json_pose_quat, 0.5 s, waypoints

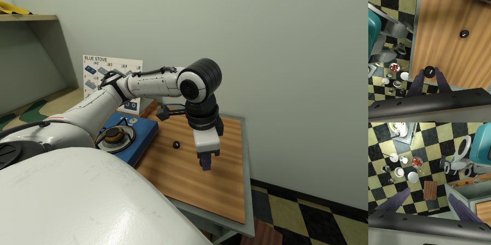R 220 -381 211, 0 0 -100, 0 100 0, 128. L 338 140 175, 10 -11 -99, 73 69 0, 34. Base. Head 40 41. Camera 134 54 518, 57 48 -66, 64 -76 0
{"right": {"position": [0.220, -0.381, 0.211], "rotation": [0.000, 0.000, -1.000, -0.001], "gripper": 0.128}, "left": {"position": [0.338, 0.140, 0.175], "rotation": [0.070, 0.395, 0.916, -0.030], "gripper": 0.034}, "base": [0.000, 0.000, 0.000], "head": [0.700, 0.720]}

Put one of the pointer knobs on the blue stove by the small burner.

{"left": {"position": [0.349, 0.338, 0.183], "rotation": [0.074, 0.150, 0.986, -0.010], "gripper": 0.024}}
